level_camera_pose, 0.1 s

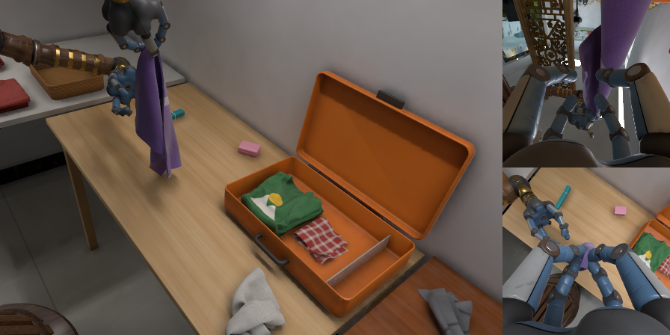R -223 376 959, 14 82 55, 54 41 -74, 7, tips 0 -14 175, 9 4 173, -2 12 175, -10 -5 173. L -307 590 1055, 40 -7 -91, 64 73 23, 52, tips 0 35 179, 34 0 178, 0 -37 179, -34 0 178. Base. Camera 850, 5 61 79, 100 -8 0
R444594490514582555554541426007t500500500i500500500m500500500r500500500 L423648514540493409564573523052t500500500i500500500m500500500r500500500 B500500500

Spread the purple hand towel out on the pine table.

R444594490514582556554541426000t500515490i480496486m502476484r520506485 L426647510534490406566573516050t500499500m500501500
